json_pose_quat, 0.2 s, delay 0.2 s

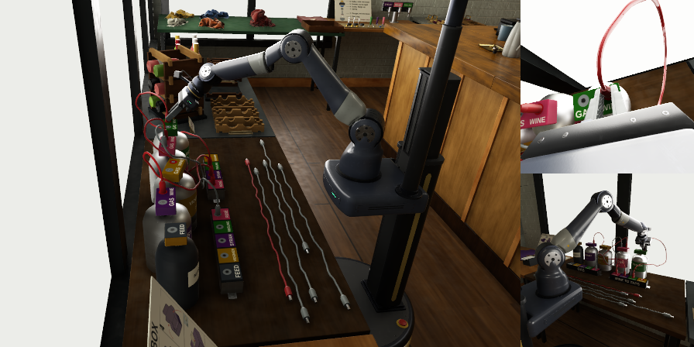R 729 -269 248, 70 1 -72, 0 -100 0, 16. Base. Camera 698 1295 891, -18 -85 -49, -98 17 6
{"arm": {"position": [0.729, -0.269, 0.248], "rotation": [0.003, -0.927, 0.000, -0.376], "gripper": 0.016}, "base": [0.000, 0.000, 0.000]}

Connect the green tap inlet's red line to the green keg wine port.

{"arm": {"rotation": [0.002, -0.927, 0.000, -0.376], "gripper": 0.028}}
